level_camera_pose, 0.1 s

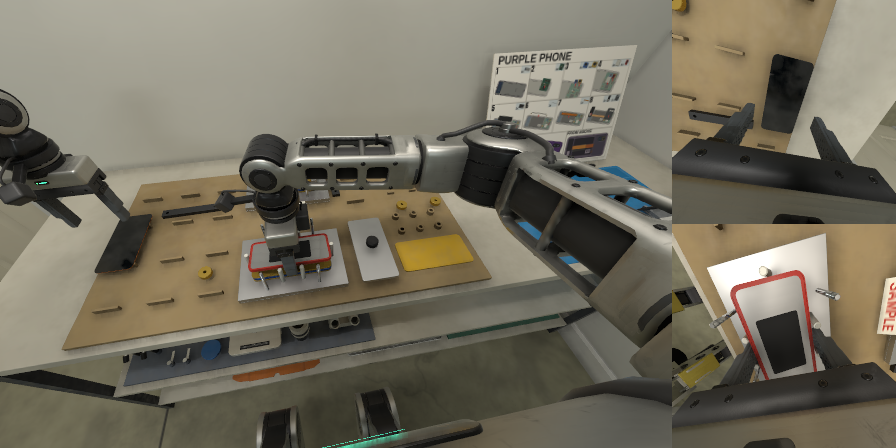R -90 415 279, 1 100 0, -17 0 99, 74. L -463 367 327, 0 100 0, -98 0 -17, 79. Base. Head -10 50. Camera 475, 0 77 64, 100 0 0
R477604320501600500483500599074 L384592332500600500402500483079 B500500500 E500500

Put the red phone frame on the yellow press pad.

R477605320501600500483500598069
